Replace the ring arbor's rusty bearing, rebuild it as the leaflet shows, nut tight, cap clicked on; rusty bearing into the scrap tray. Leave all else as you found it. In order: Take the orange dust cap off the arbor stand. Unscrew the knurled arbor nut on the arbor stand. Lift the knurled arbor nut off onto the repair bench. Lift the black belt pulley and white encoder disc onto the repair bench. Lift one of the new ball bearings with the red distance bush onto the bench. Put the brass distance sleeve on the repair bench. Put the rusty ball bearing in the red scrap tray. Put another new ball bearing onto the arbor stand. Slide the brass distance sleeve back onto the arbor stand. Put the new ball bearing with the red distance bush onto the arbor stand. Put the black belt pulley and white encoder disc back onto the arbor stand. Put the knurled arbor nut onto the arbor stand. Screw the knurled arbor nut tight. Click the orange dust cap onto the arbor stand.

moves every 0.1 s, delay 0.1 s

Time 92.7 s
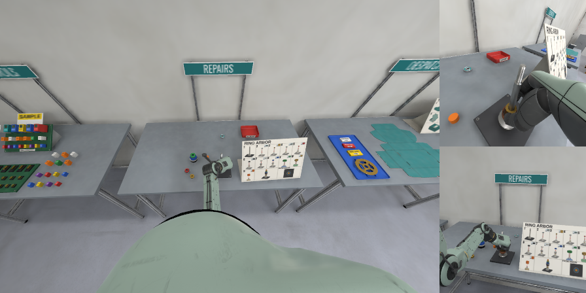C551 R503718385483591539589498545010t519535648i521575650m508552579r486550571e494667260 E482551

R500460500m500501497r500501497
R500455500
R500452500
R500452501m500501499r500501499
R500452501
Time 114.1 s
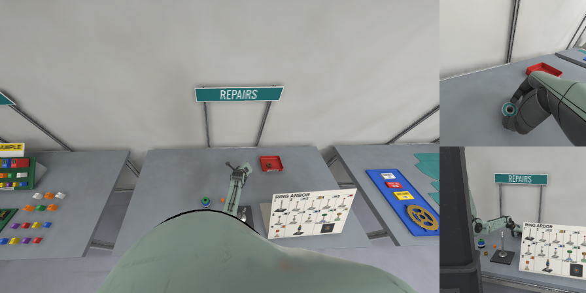C551 R534735383478591536583498556020t520527649i520581650m508552586r487548576e501667262 E482551

R500482501t500508499i501493499m500500496r500500497
R500475501t500506499i500494499m500500496r500500497
R500476500t500507499m500500496r500501497
R499483500t501508498i501491498m500500496r500501497
Rt501510498i502490498r500501497
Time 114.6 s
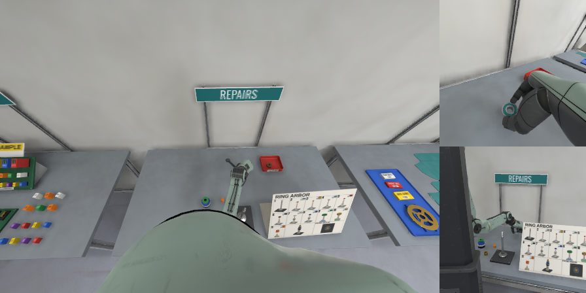C551 R534725383478591536583498556021t520527649i520582650m508552580r486549572e501667260 E482551

R500499500t501511498i502489497m500501497r500501497
Rt501512498i502488497
Rt501513498i501487497m500501498r500501498
R499492500t501514497m500501498r500502499
R496478500500499500500m500501499
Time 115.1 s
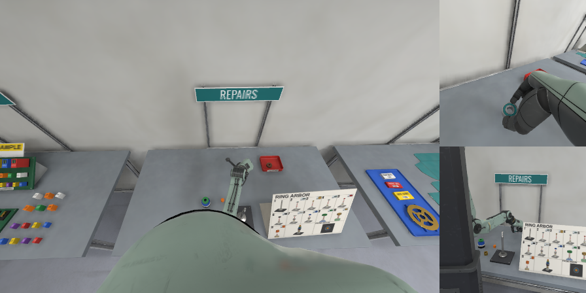C551 R534724383478591536583498556021t520527649i520581650m508553576r486551568e501667260 E482551

R490466501500496500500i502487497r500501499
R481459503500493500500
R475456504500490500500
R471456505500489500500
R469456505500488501500
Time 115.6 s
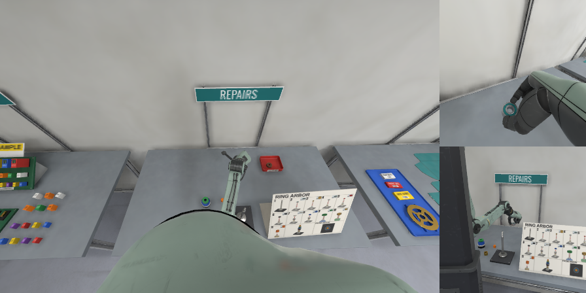C551 R524702385474591533574497567021t519528649i520582650m508554576r486552567e500667260 E482551

R468456505500488501500
R469456506500488500500
R470457506499488500500
R473463505499490501500
R480471504500492501500
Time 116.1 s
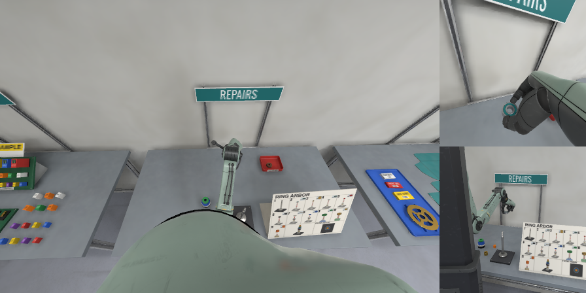C551 R507679387468591527559497580021t519528649i520582650m508554576r486552567e499665267 E482551

R488483502500495501500
R495492501
hold
hold
R500500500500499500500
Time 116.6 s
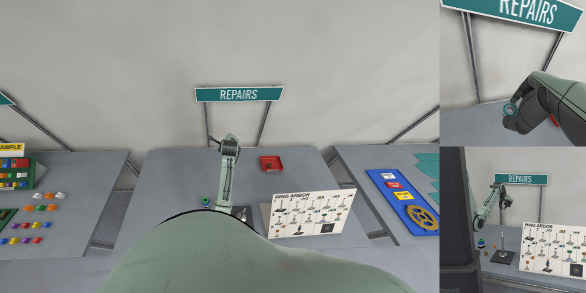C551 R504675388466590525556498583021t519528649i520582650m508554576r486552567e499665270 E482551

hold
hold
B498500500
B492500500
B483500500
